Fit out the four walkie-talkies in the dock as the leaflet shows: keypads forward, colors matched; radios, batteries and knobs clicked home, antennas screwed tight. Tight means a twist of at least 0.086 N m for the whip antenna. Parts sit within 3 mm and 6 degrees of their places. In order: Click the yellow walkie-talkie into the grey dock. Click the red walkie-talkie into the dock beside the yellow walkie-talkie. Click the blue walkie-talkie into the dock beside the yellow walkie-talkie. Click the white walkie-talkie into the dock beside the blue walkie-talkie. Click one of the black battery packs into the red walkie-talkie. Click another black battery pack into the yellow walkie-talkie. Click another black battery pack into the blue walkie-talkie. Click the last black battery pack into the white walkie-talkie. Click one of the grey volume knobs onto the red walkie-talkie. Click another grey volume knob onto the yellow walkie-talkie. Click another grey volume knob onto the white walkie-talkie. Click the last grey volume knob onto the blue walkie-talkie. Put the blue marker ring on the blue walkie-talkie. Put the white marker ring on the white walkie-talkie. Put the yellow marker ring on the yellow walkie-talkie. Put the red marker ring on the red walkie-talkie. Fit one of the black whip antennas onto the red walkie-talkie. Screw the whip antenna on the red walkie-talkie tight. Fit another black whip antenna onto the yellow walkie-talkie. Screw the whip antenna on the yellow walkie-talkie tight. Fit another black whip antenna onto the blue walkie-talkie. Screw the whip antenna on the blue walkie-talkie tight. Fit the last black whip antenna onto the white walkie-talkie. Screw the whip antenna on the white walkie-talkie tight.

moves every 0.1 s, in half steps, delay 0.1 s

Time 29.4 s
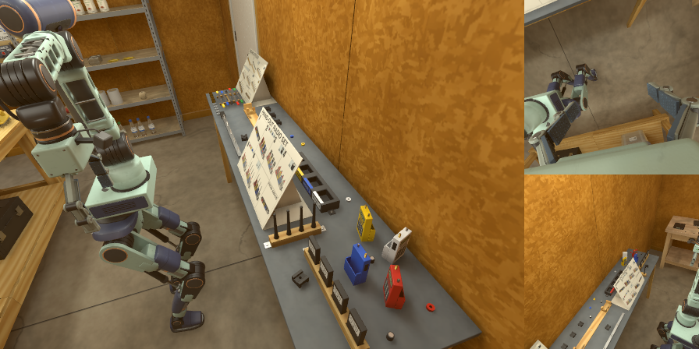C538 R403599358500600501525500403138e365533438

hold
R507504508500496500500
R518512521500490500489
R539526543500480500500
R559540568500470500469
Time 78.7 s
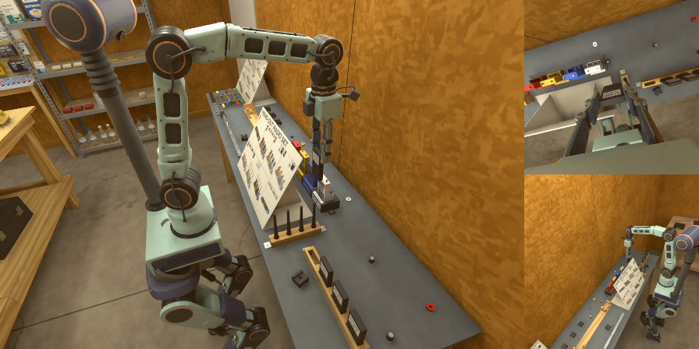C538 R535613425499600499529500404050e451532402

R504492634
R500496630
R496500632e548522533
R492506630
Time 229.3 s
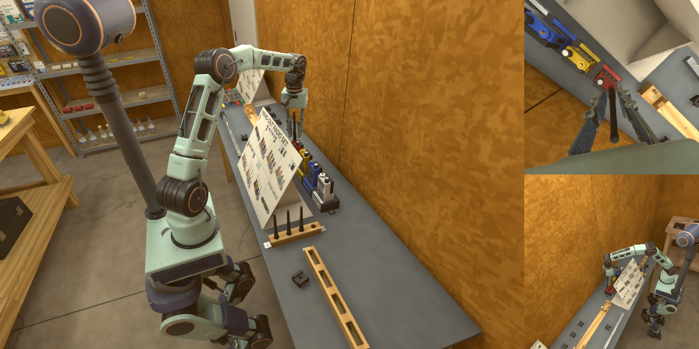C538 R522643505498600501404498527026e464552441

R500454500
R500430498
R500412498
R500406500
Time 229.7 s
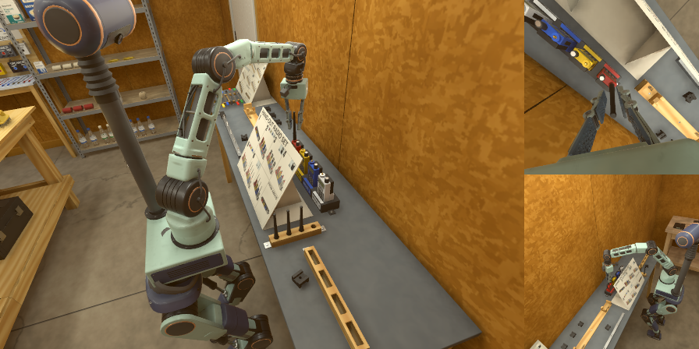C538 R522631504499600501404498527026e464551439

R500410498498498500500
R500418494498494500500
R500430472500478500500
R497444440500452500500
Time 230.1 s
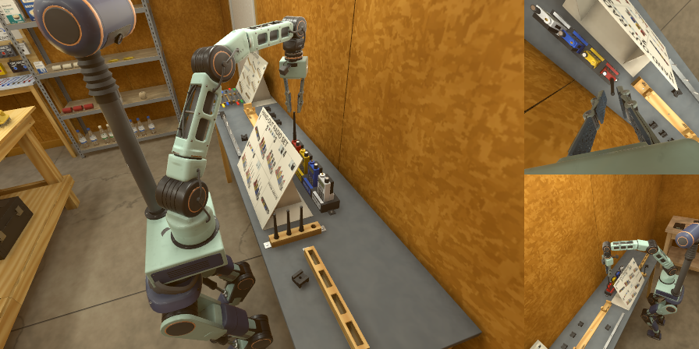C538 R522612503499600501403499523026e464549438

R497454406500428500500
R494462386500410500500
R494468380500404500500
R496472374498400500500
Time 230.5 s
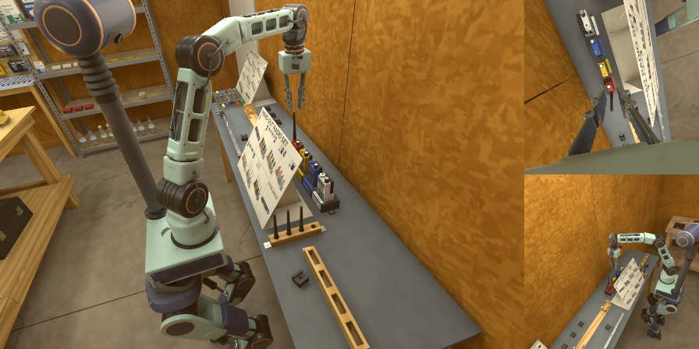C538 R521602483499600501405500468026e460540423

R496476372498398500500
R494480374498398500500
R494482374498398500500
R496486372498398500500
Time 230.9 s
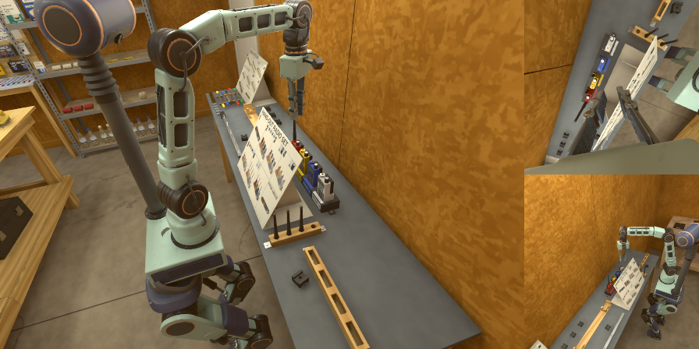C538 R520597452499600501462501407026e448532400

R496492374498398500500
R496500372498396500500
R494512374498400500500
R496528380498404500500
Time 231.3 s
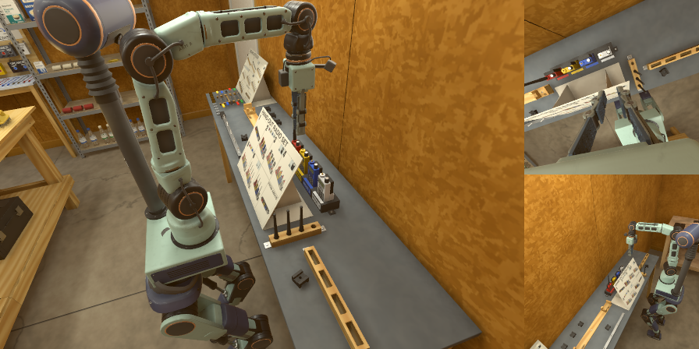C538 R520596428499600501527501404026e441530391

R497548394498414500500
R497570414498430500500
R497592436498448500500
R499610456498462500500
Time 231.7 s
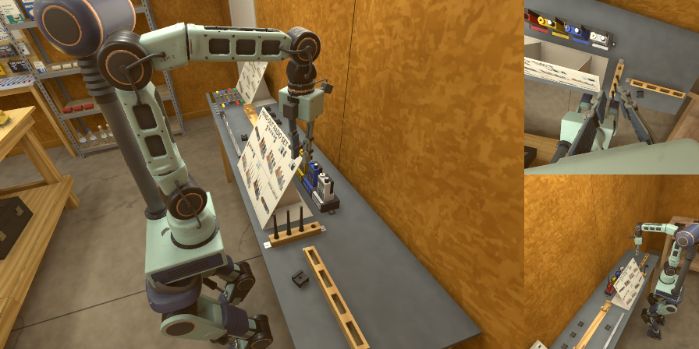C538 R519608407499600501576502435026e434530385

R500620472498476498500
R500622484498486498500
R498604492
R500570498
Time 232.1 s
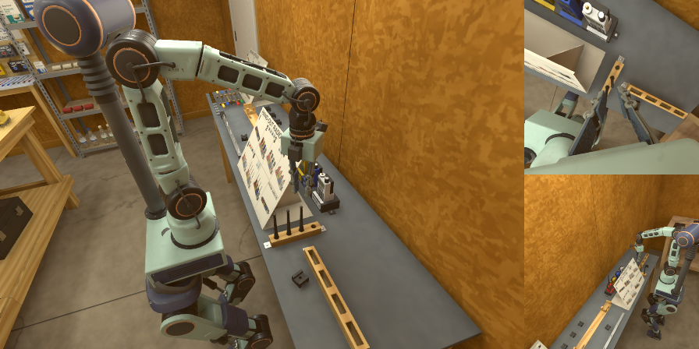C538 R519634401499600500586501448026e438530387

R500538500500498498500
R500516500
hold
hold
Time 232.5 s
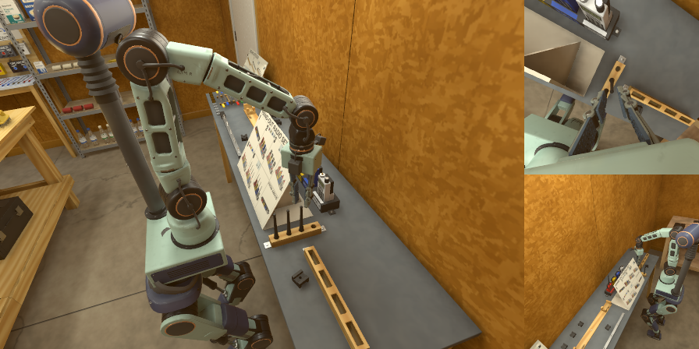C538 R519642401499600500586501449026e442530389

hold
hold
R500520500
R502538500
R502548500
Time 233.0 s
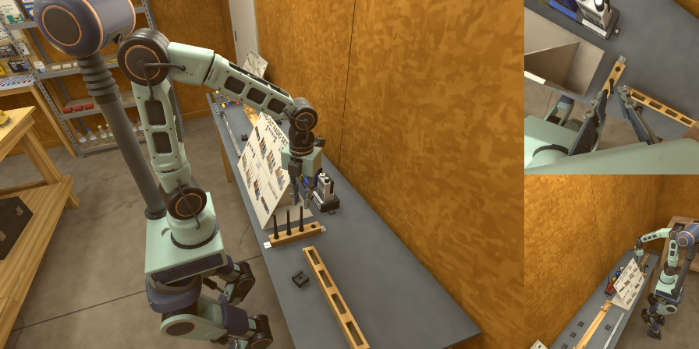C538 R519646401500600500586500449026e444530390

R500544500
R498528500
R498514500500502500474
hold
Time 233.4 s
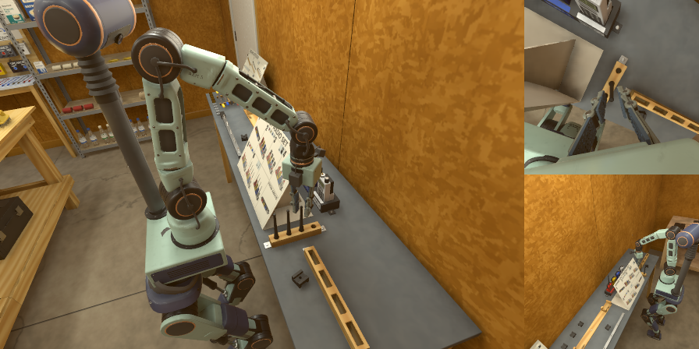C538 R519652401499600500586501449026e447531393

hold
hold
hold
hold
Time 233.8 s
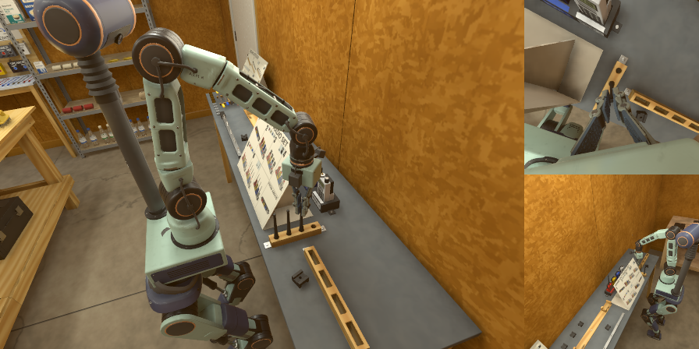C538 R519652401499600500586501448008e448531393

R500498502
R500484502
R502462500
R502432500500498500500
R504404504500496500500
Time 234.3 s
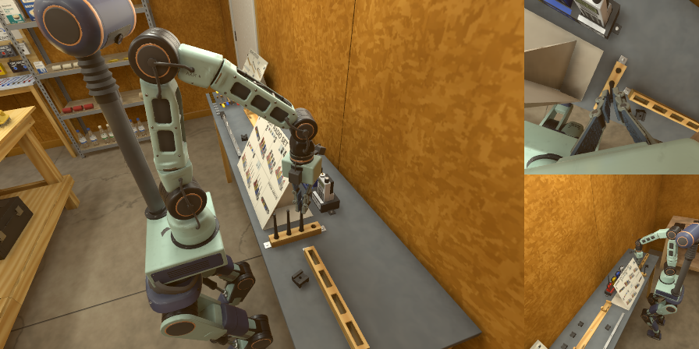C538 R519648401500600500586501448008e445530391

R510384510500490500500
R520376518498482500500
R534378534498468502500
R547388549500456502500
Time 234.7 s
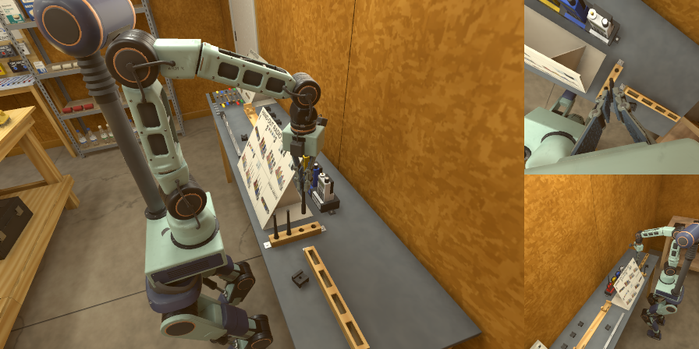C538 R521625403501600500589499455008e437530387

R557406567500442502500
R561418581500426500500
R559442599500412500500
R554460613500402500500
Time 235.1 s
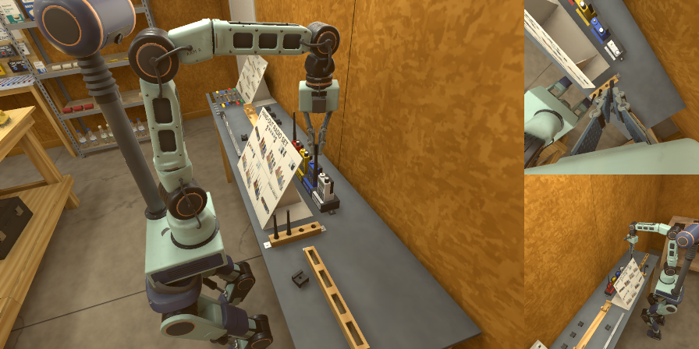C538 R532603417500600500600500496008e447531394

R542482621502398500500
R528496626502396500500
R510512630502392500500
R492524630502394500500
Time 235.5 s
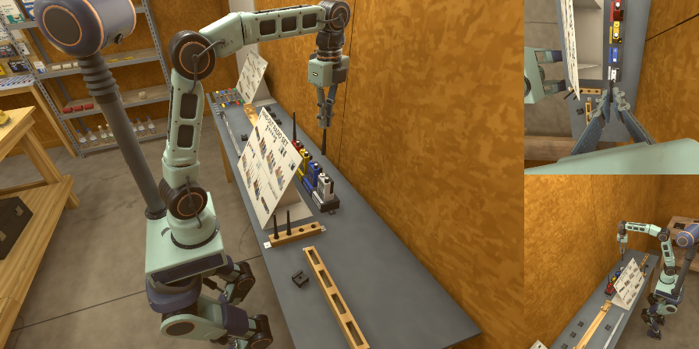C538 R541598442499600500576501565008e461535406

R476536624504400500500e515518544
R464544617504408498500
R457556607502418498500
R457562591502430500500
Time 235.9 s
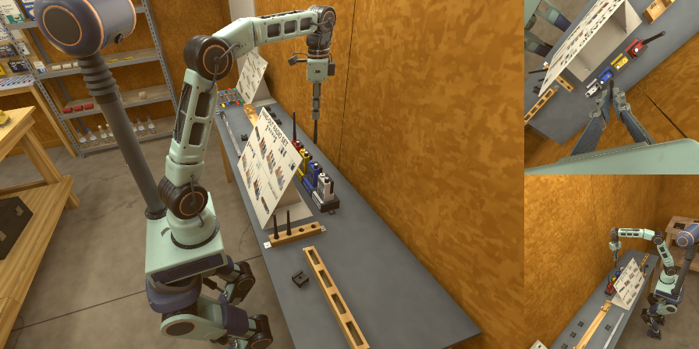C538 R535606472499600500504500600008e466540418

R465554562502452502500
R478540534502474500500
R490520514502488500500
hold
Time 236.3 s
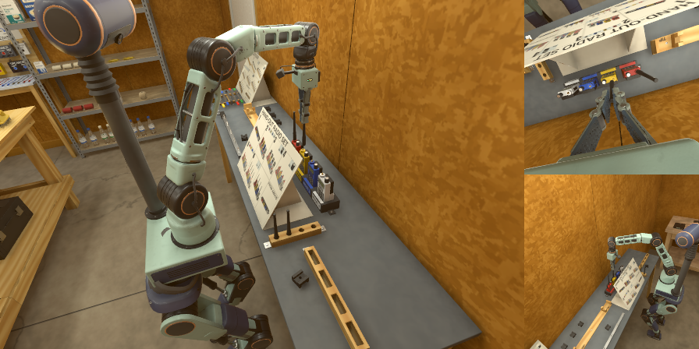C538 R529616483499600500474500596008e467542421

hold
hold
R500506500
R500512502
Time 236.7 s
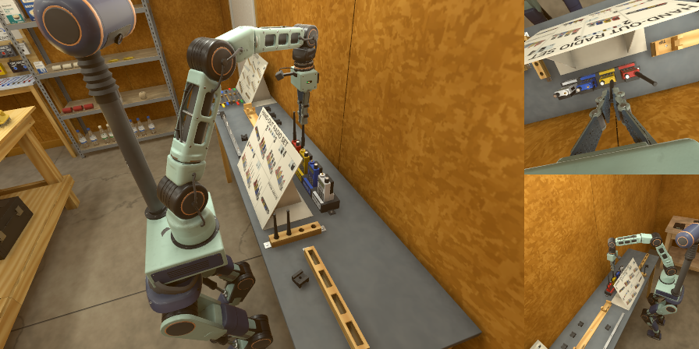C538 R528617483498600501472499596008e467542421

R500514502
R500514502
R500516500
R500518500500508500500
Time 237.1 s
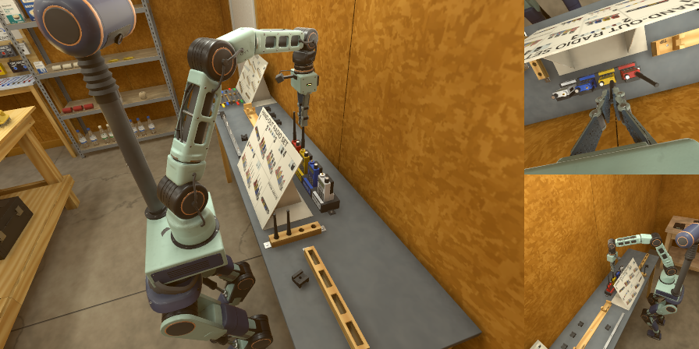C538 R528620484498600500472499596008e467542421

R500512500498548500500
R502506500498590500500
R502506500498612500500
R502506500498618500500
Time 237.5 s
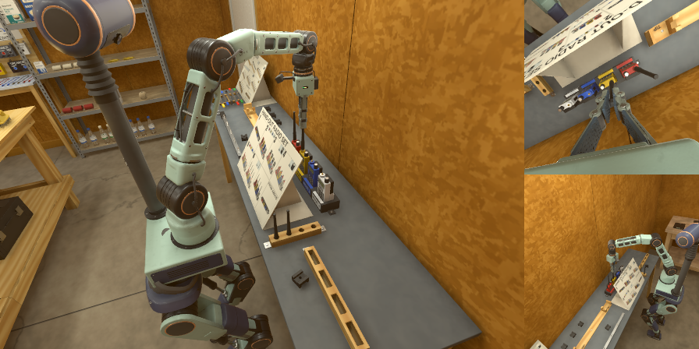C538 R528621484499600500505500600008e467542422

R502506500498618502500e486504518
R502506500498616502500
R502506500498618500500
R502506500498618500500
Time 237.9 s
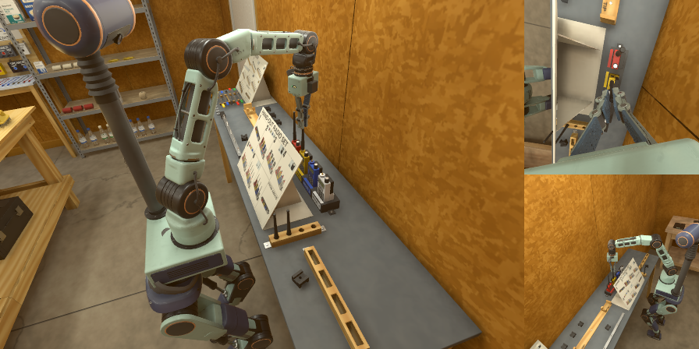C538 R528621484498600501580501560008e464542425

R504506500498618502500
R504506500498616502500
R502506498498616500500
R502506498498618500500e484504518
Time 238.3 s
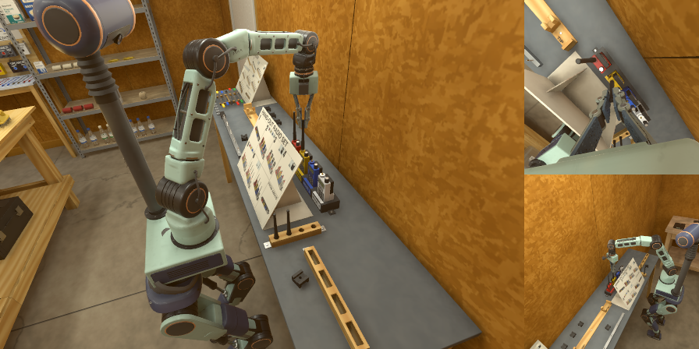C538 R528621484498600501595502468008e461543428

R502506498498618502500
R502506498498618502500
R502506498500620502500
R502506498498618500500
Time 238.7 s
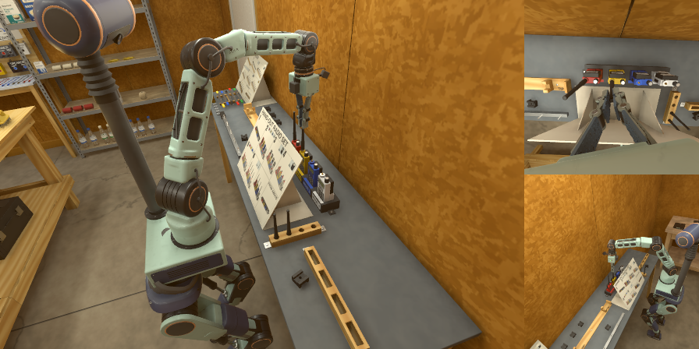C538 R529621484499600501547501412008e459544431

R502506498498618502500e484508522
R502506498498616502500
R502506498498616500500
R502506498498618500500
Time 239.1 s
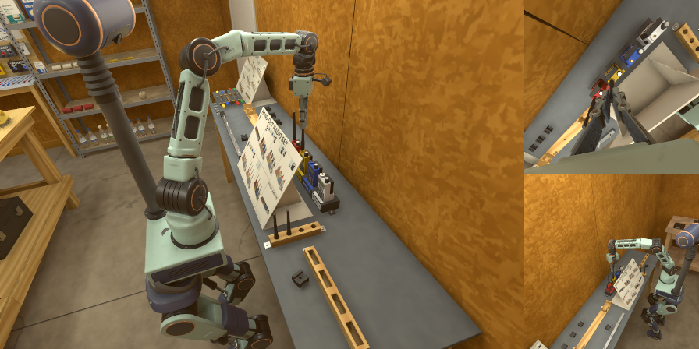C538 R529622484499600501463500407008e456545434

R502506498498618500500
R500506498498618500500e482514526
R500506498498616500500
R500506498498618502500
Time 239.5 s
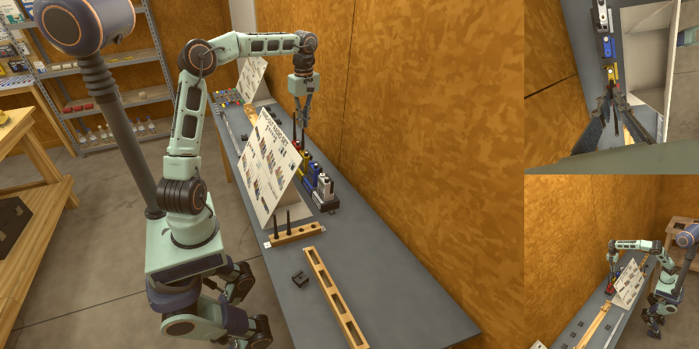C538 R528622484499600501405500468008e453547438

R502506498498618502500
R502506500498610502500
R502506500498570500500
R502506498498526500500
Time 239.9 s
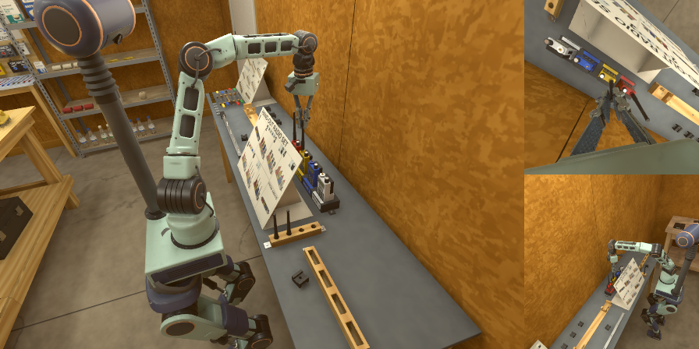C538 R528622484499600501414499550008e451550443

R502506498e498506510
hold
hold
R502500498
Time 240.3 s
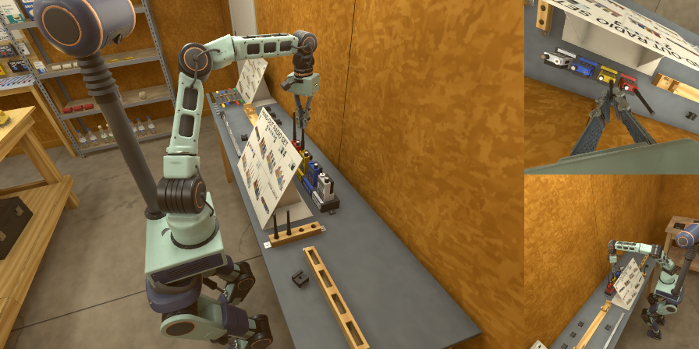C538 R528622484499600501420499560008e450550445

R502496498
hold
hold
R502496498500500500518
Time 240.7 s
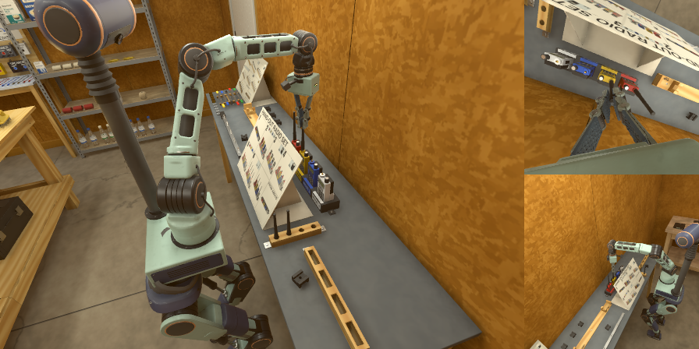C538 R528622484499600500420499560008e450550445

hold
hold
hold
hold
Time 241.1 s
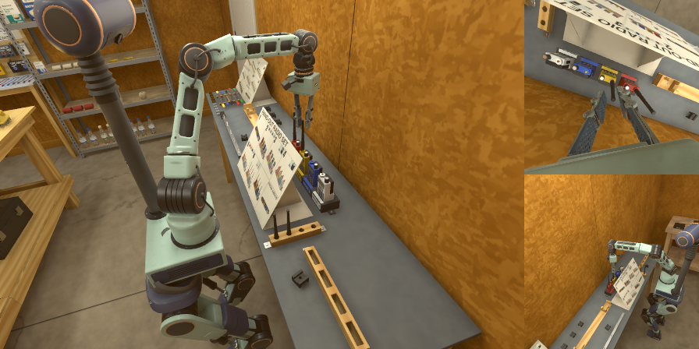C538 R529621483499600500420499560026e450550445

hold
R500500500500476500500
R500500500500430500500
R500504500500400500500
R502510502502390498500
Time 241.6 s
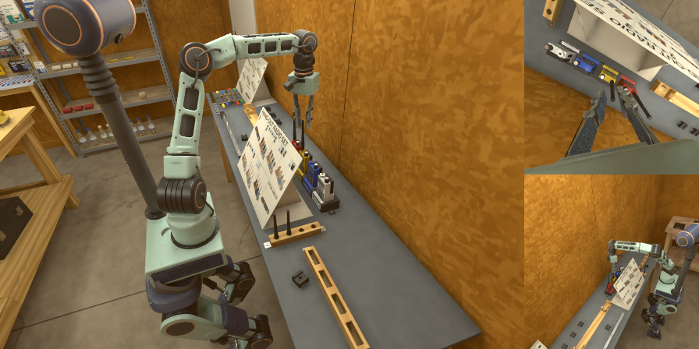C538 R528621484499600500408499539026e451549443

R500516502502388500500
R500518500502388500500e512492484
R500520500502390500500
R498520502502386500500
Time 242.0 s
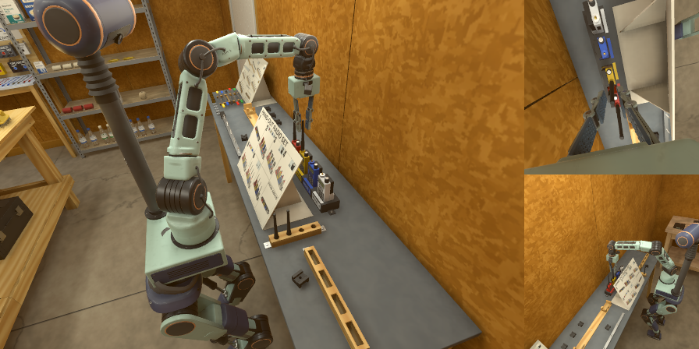C538 R529624484499600501409499459026e454547439

R500518502502390500500
R500518500500388500500
R500518500500388498500
R500518500502388500500
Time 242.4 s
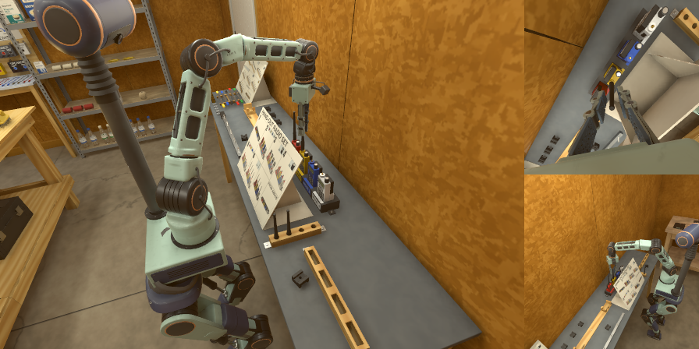C538 R529628484498600500470500405026e457545435

R500516500502390500500e510498490
R500518500502388500500
R498518502500388500500
R500518500500388498500
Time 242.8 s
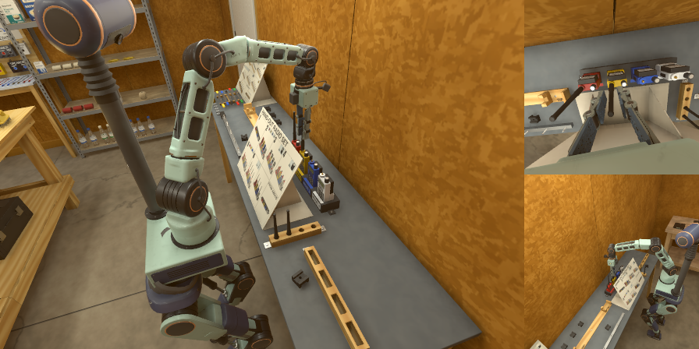C538 R528632484498600500551501414026e460545432

R500518500502388500500
R500518500502390500500
R500520498500388500500
R500518500500390498500e510498492
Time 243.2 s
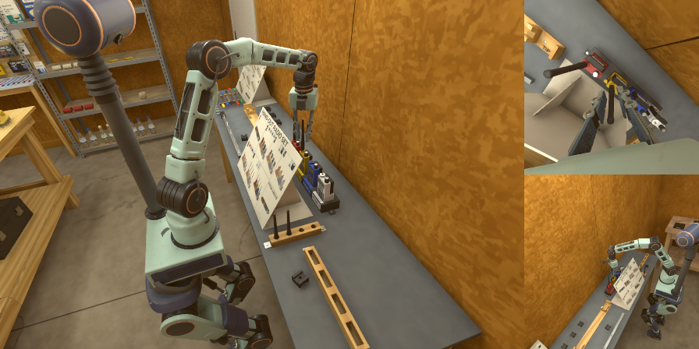C538 R528637484498600500600502490026e464544429

R500518500502388500500e510500492
R498518500502388500500
R500516500500388500500
R500510500500390498500
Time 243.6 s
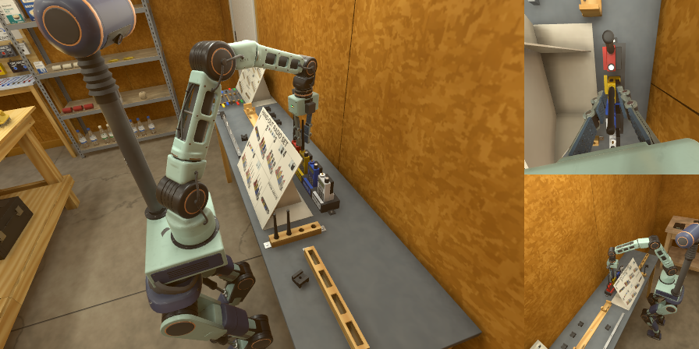C538 R528640484499600500580501560026e466544427

R500508500502390498500
R500502500502390500500
R500500500500412500474
R500500500500458500500
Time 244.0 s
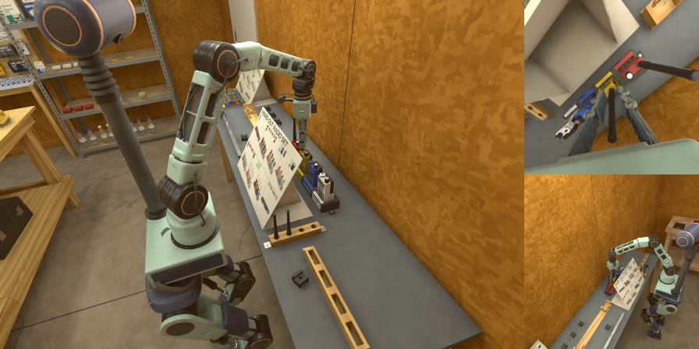C538 R528642484499600500509500600026e470544424

hold
hold
hold
hold
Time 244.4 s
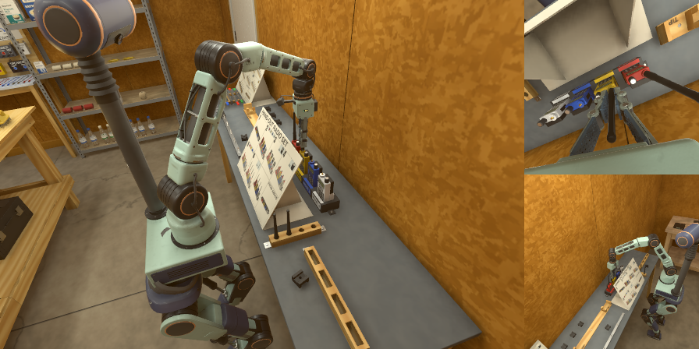C538 R528642484499600500491500600013e470544423

R500500500500526500500
R500500500500570500500
R500500500500602500500e484500518
R500500500500610500500
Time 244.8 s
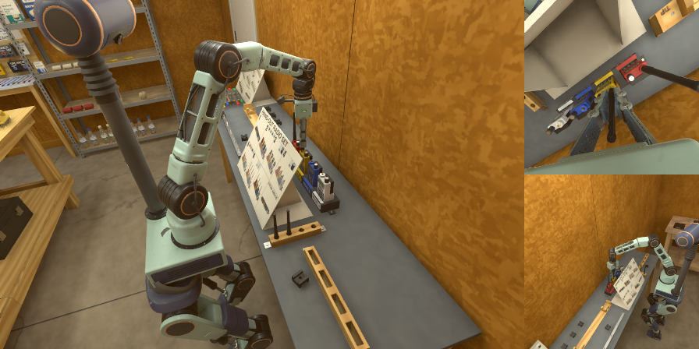C538 R528642484499600500515500599013e470544424

R500500500500612500500
R500500500500612502500
R500500500498612502500
R500500500498612502500e484504520
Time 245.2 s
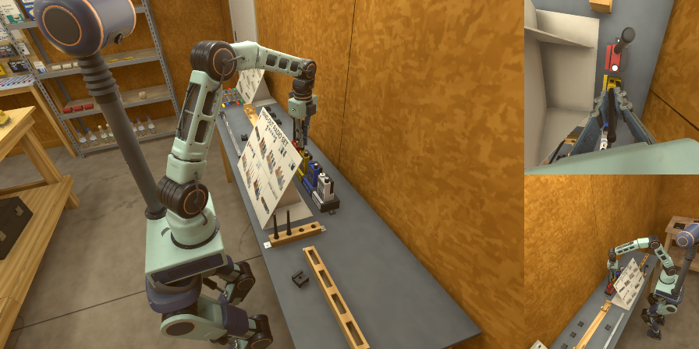C538 R528642484499600500584501555013e467544427

R500500500498614500500
R500500500498614500500
R500500500500612502500
R500500500500614502500
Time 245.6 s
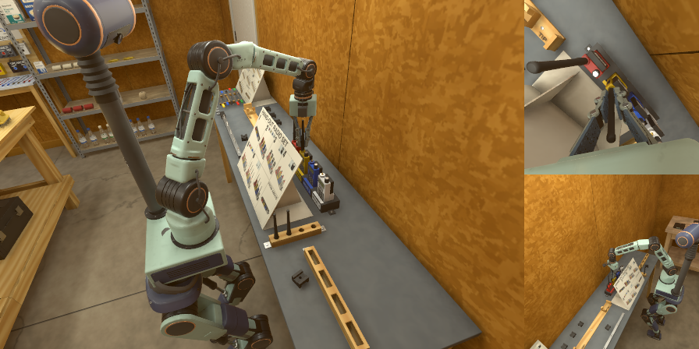C538 R528642484499600500597501474013e463545431

R500500500500614502500e484508522
R500500500500612502500
R500500500498612500500
R500500500498614502500
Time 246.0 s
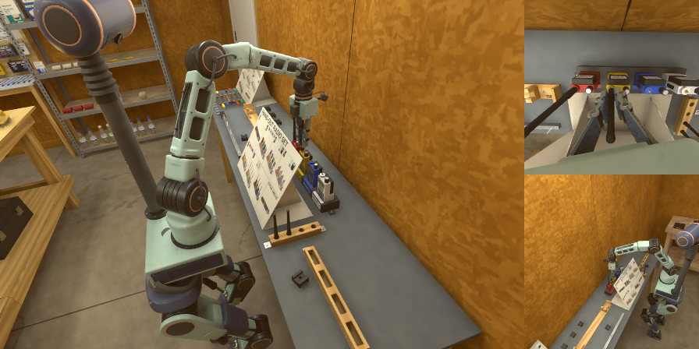C538 R528642484498600501545501411013e460546435

R502500500500614502500
R502500500500614500500
R500500500498612500500e478510524
R500500500498612500500
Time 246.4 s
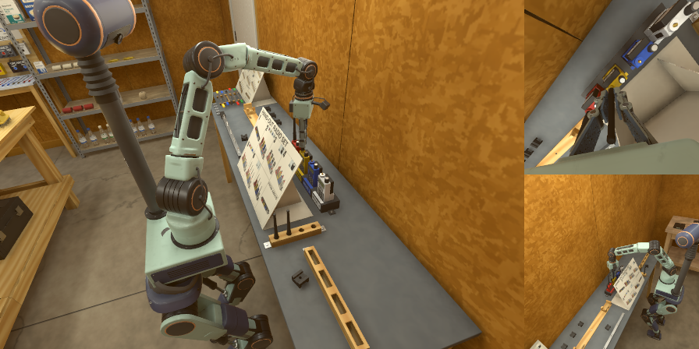C538 R528642484498600501463500407013e457548439

R500500498498612500500
R500500498498612500500
R500500498498614502500e482520530
R500500498498614502500
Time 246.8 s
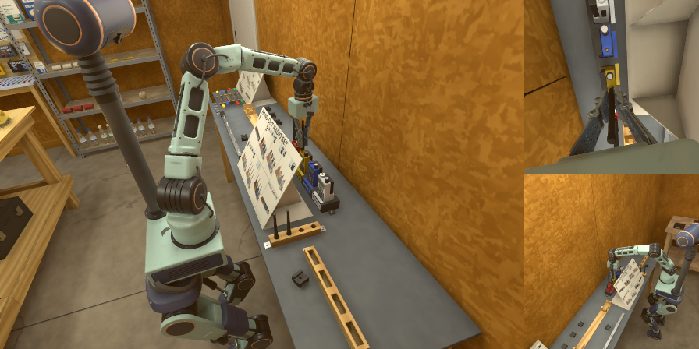C538 R528642484499600502406500466013e453550444

R500500500498612502500
R500500498498614502500
R500500498498588502500
R500500500498542502500
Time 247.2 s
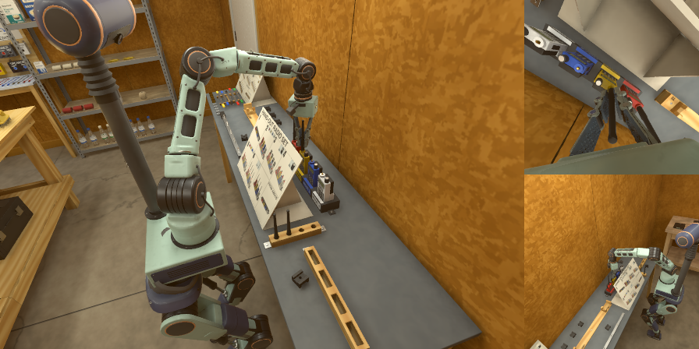C538 R528642484499600502412499548013e449554450

hold
hold
R500500498500500500513
hold
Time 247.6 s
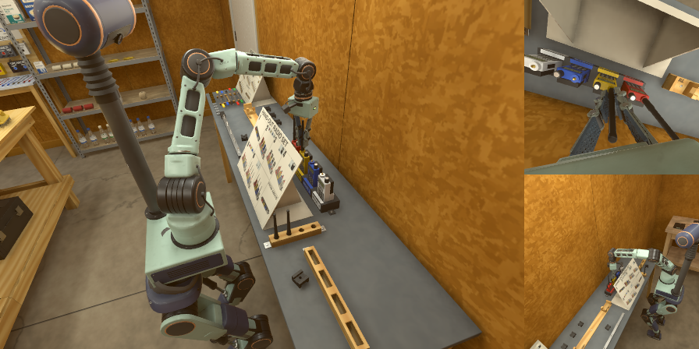C538 R528642484499600501423499563013e449556451

hold
hold
R500500502500492500500
R500500500500454500500
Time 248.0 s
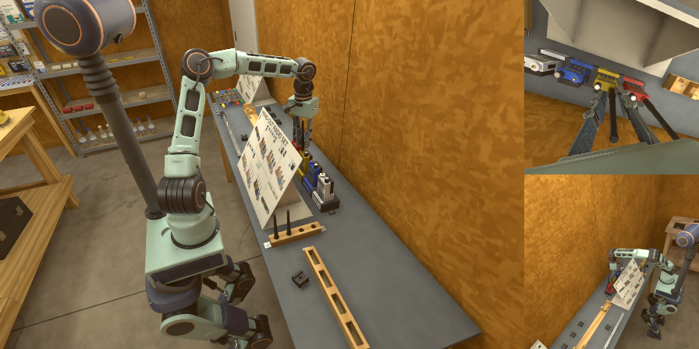C538 R528642484499600501422499563026e449556451

R500500500500412500500e512486482
R500500500502394500500
R500500502502390500500
R500498500502388498500
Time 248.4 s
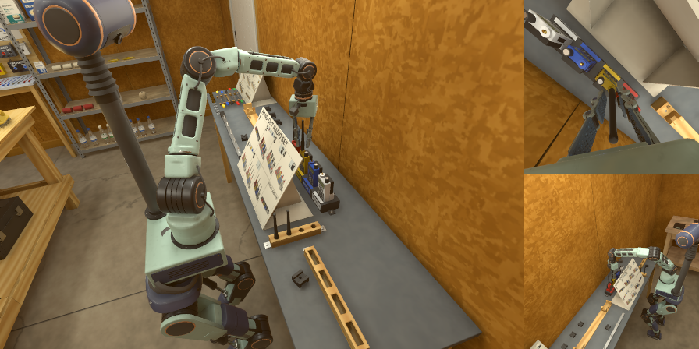C538 R528642484499600501401499515026e451553448

R500498500502390498500
R500500500500388500500e516490480
R502500500500388500500
R500500502500388500500
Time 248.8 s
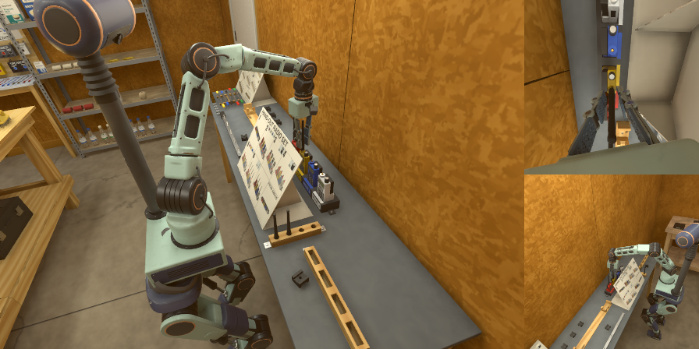C538 R528642484499600501423499437026e455549442

R500500500502390500500
R498500500502390500500
R500500500502390500500e512492484
R500500500502388500500
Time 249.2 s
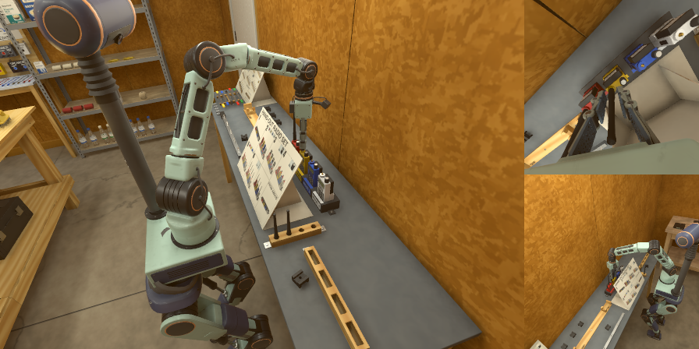C538 R528642484498600500495500400026e459547437

R500500500500390498500
R500500500500390498500
R498500500500388500500
R500500500500390500500
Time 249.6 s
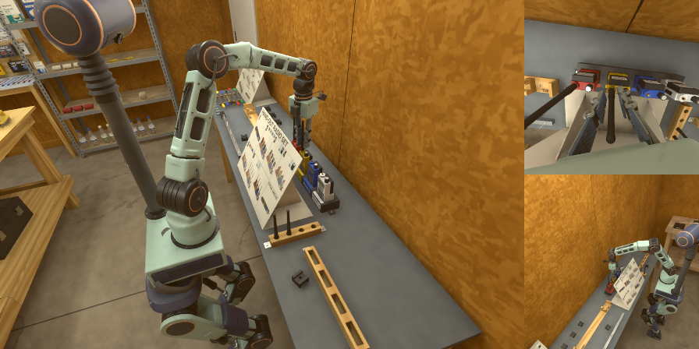C538 R528642484499600500571501429026e462546433

R500500500502390500500
R500500500502390500500e510498488
R500500500500390500500
R498500502500388500500
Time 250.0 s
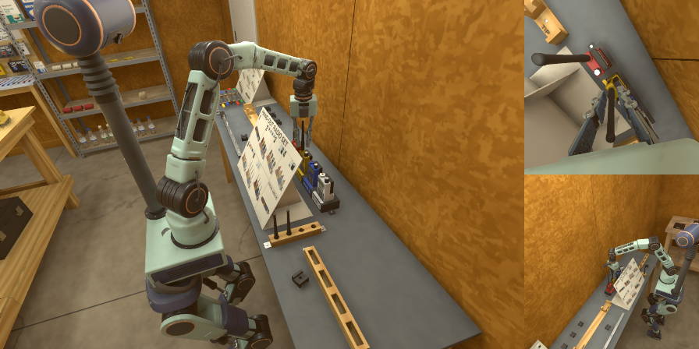C538 R528642484499600500600501504026e465545430

R502500500500388500500
R502500498502388500500
R500500500502390500500
R500500500500390498500
